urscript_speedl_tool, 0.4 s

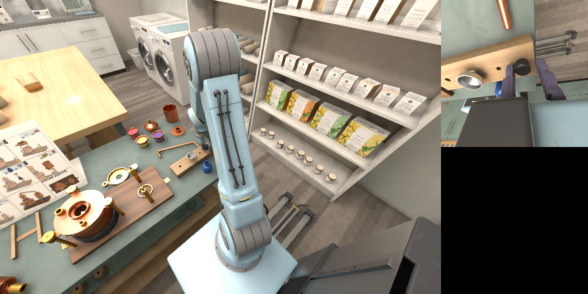R -77 593 522, 0 100 1, 76 -1 64, 34. Base. Camera 643, 0 75 66, 100 0 0

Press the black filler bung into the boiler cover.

speedl(in_tool([0.001, 0.001, 0.005, 0.00, 0.00, 0.00]), a=5)
rq_move(255)
set_base([0.000, 0.000, 0.000])
